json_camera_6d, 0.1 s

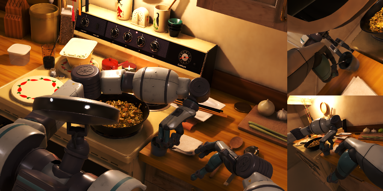R 187 234 1640, -72 43 55, 24 -59 77, 98, tips 21 -1 153, 30 117 155, 6 117 155. L 96 202 1816, -8 97 24, 72 -11 68, 0, tips 25 -49 133, 27 -69 136, 9 -54 88. Camera 1173, 7 -85 -53
{"right": {"position": [0.187, 0.234, 1.640], "rotation": [-0.655, -0.685, -0.319, 0.240, -0.588, 0.772], "gripper": 0.098, "thumb": [0.021, -0.001, 0.153], "index": [0.030, 0.117, 0.155], "middle": [0.006, 0.117, 0.155]}, "left": {"position": [0.096, 0.202, 1.816], "rotation": [-0.685, -0.233, 0.691, 0.724, -0.109, 0.681], "gripper": 0.000, "thumb": [0.025, -0.049, 0.133], "index": [0.027, -0.069, 0.136], "middle": [0.009, -0.054, 0.088]}}

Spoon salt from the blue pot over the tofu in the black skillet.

{"right": {"position": [0.187, 0.233, 1.641], "rotation": [-0.655, -0.686, -0.318, 0.240, -0.588, 0.773], "gripper": 0.098, "thumb": [0.021, -0.001, 0.153], "index": [0.030, 0.117, 0.155], "middle": [0.006, 0.117, 0.155]}, "left": {"position": [0.103, 0.200, 1.818], "rotation": [-0.751, -0.226, 0.621, 0.657, -0.157, 0.738], "gripper": 0.000, "thumb": [0.025, -0.051, 0.132], "index": [0.027, -0.066, 0.134], "middle": [0.009, -0.054, 0.088]}}
